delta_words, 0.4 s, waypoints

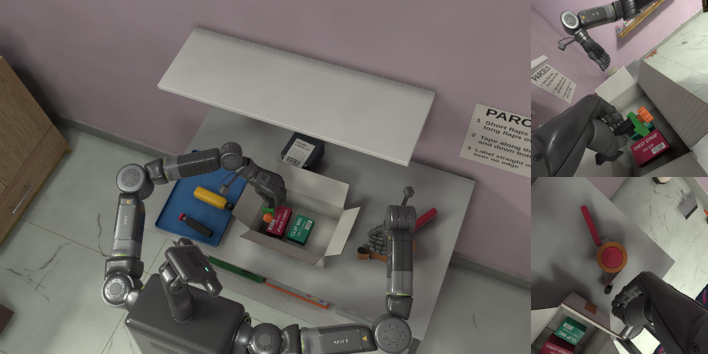R 137 1658 729, -67 67 31, 61 74 -27, 0, tips 15 41 124, 21 51 126, 4 50 125, -12 51 122, -28 53 110. L -167 1665 864, 11 99 -5, -90 12 42, 10, tips 15 -31 125, 20 -57 126, 3 -55 125, -13 -54 122, -28 -52 109. Base. Camera 1856, -10 86 50, 99 11 0

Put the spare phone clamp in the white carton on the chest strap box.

R left 1 tipaway 0t501504499i500497499m500499500l500500500 L right 6 down 77 near 3 tipaway 0 close 10t498482494i499511496m501505498r501502500l500500500 B500500500
